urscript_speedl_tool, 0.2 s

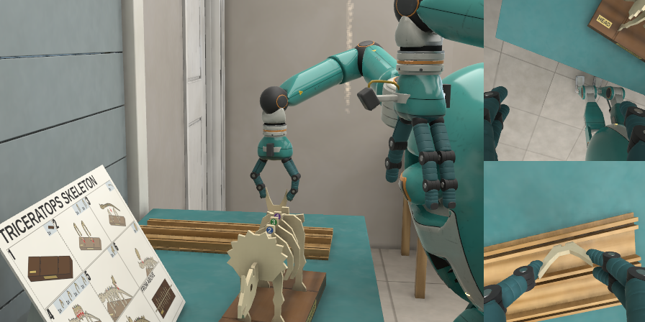R 85 377 1589, 2 100 -1, 93 -2 -36, 53, tips 0 -33 146, 12 33 147, -12 41 147. L 231 187 840, 1 100 1, -18 -1 98, 126, tips 0 75 145, 12 -74 147, -12 -74 147. Base. Camera 485, 0 18 98, 100 0 0

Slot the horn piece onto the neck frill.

speedl(in_tool([-0.115, 0.028, -0.142, 0.00, 0.00, 0.00]), a=5) # right
rq_move(178) # right
set_thumb([0.000, 0.000, 0.000]) # right
set_index([0.000, 0.000, 0.000]) # right
set_middle([0.000, 0.000, 0.000]) # right
speedl(in_tool([0.000, 0.000, 0.000, 0.00, 0.00, 0.00]), a=5) # left
rq_move(0) # left
set_thumb([0.000, 0.000, 0.000]) # left
set_index([0.000, 0.000, 0.000]) # left
set_middle([0.000, 0.000, 0.000]) # left
set_base([0.000, 0.000, 0.00])
